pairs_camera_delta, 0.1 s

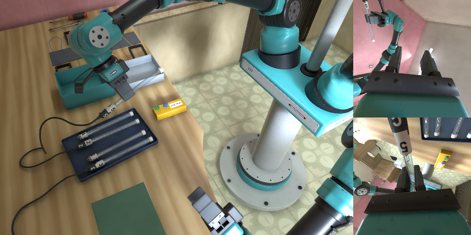R -149 -71 827, 49 73 48, -44 -27 86, 13. L 50 180 607, -65 -76 -6, 12 -3 -99, 46. Camera 811, 0 -65 -76

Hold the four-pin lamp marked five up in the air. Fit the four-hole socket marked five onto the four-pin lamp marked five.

R: position x=-21 y=+19 z=+23 rotation rx=+7.7 ry=-10.1 rz=+8.2 grip=-13 | L: position x=+0 y=+0 z=+0
